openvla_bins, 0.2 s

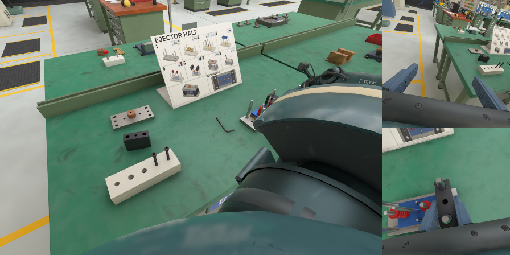R 362 -110 714, -35 17 92, 83 -39 39, 30. L -450 295 31, -19 -43 88, 98 -14 14, 110. Base. Head -46 45. Camera 494, 0 -71 -71

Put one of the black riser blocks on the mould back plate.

127 129 130 127 128 128 92 128 128 128 128 128 128 255 128 128 128 128 128
